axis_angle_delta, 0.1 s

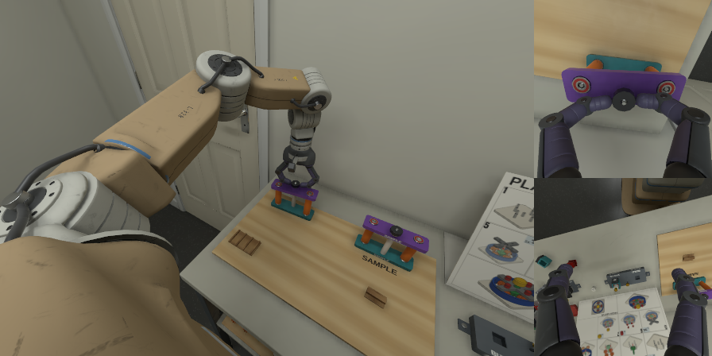R 337 -231 308, 0 0 -100, 0 100 0, 126, tips 0 -74 146, 0 74 147. L 488 383 108, 0 0 -100, -48 88 0, 27, tips 0 23 129, 0 -21 129. Base. Head 48 39. Camera 82 65 549, 52 58 -63, 75 -67 0

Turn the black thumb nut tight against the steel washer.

right position: 0.0 0.0 0.0
left position: 0.0 0.0 -0.1; rotation: 0.00 0.00 1.00 15.5; gripper: 3.5; thumb: 0.0 0.3 0.1; index: 0.0 -0.4 0.1
base: 0.0 0.0 0.0
